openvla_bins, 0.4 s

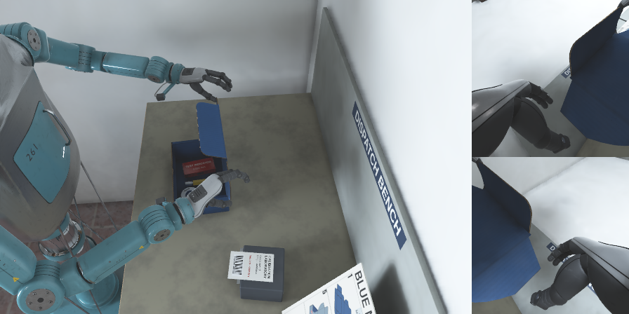R -2 87 1030, 73 12 68, 47 -81 -35, 68, tips 15 5 124, 21 88 126, 4 89 125. L -49 -204 1279, 78 51 35, -55 31 78, 69, tips 15 -5 124, 21 -89 125, 5 -89 125. Base. Camera 1046, -3 -65 -76

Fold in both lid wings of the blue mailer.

129 128 128 128 128 128 182 128 128 128 128 128 128 128 128 128 130 129 128 128 128 128 184 128 128 128 128 128 128 128 128 128 128 128 128
